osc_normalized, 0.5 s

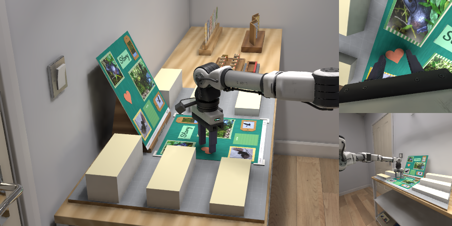R 835 -9 33, 0 0 -100, 48 -88 0, 50. Base. Camera 870 1349 746, 5 -91 -41, -100 -4 -3

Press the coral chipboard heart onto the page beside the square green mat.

[-0.005, -0.002, 0.001, 0.003, -0.002, 0.562, 0.09, 0.000, 0.000, 0.000]
